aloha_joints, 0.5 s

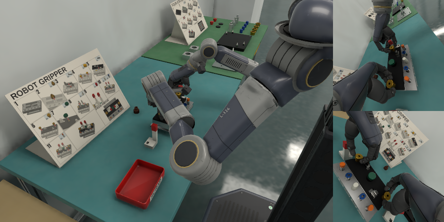R joints 0 10 -16 103 5 -76 -4, 472 -80 100, -1 -1 -100, 93 36 -1, 23, tips 14 28 124, 24 66 125, 6 64 124, -10 42 56, -23 41 51. L joints 48 51 -88 90 67 -58 -28, 473 81 99, 0 0 -100, -43 90 0, 22, tips 18 -29 124, 24 -66 125, 5 -66 125, -10 -43 56, -22 -42 51. Torso joints 674. Base. Camera 125 748 701, 35 -71 -62, -90 -44 1
[0.838, 0.895, -1.539, 1.578, 1.176, -1.017, -0.484, 0.23, 0.018, -0.029, 0.124, 0.024, -0.066, 0.125, 0.005, -0.066, 0.125, -0.010, -0.043, 0.056, -0.022, -0.042, 0.051, -0.004, 0.178, -0.280, 1.790, 0.094, -1.324, -0.070, 0.24, 0.014, 0.028, 0.124, 0.024, 0.066, 0.125, 0.006, 0.064, 0.124, -0.010, 0.042, 0.056, -0.023, 0.041, 0.051, 0.674, 0.000, 0.000, 0.000]

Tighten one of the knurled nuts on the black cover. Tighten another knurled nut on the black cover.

[0.739, 0.572, -1.472, 1.791, 0.151, -1.333, 0.748, 0.23, 0.018, -0.029, 0.124, 0.024, -0.066, 0.125, 0.005, -0.065, 0.125, -0.010, -0.043, 0.055, -0.021, -0.042, 0.051, 0.214, 0.454, -0.350, 1.459, 0.762, -1.625, -1.117, 0.21, 0.014, 0.030, 0.123, 0.024, 0.067, 0.125, 0.006, 0.064, 0.124, -0.010, 0.042, 0.056, -0.022, 0.041, 0.051, 0.674, 0.000, 0.000, 0.000]
